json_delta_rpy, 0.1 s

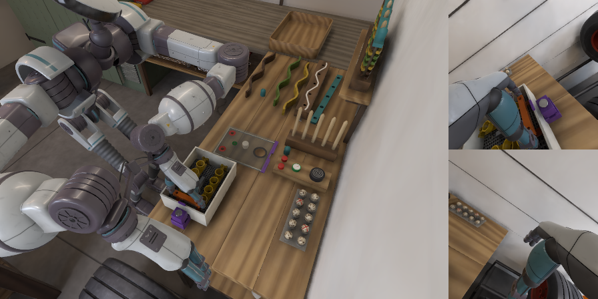R 750 -484 284, -1 0 -100, 100 0 -1, 119, tips 21 -14 152, 30 130 154, 6 130 155. L 613 -261 89, 1 -1 -100, -100 2 -1, 71, tips 22 5 153, 21 -119 155, 9 -56 79. Base. Camera 930 -586 880, -29 56 -78, 90 44 -2

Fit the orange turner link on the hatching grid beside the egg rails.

{"left": {"position": {"x": 0.1, "y": -0.2, "z": -3.5}, "grip": 0.47}}
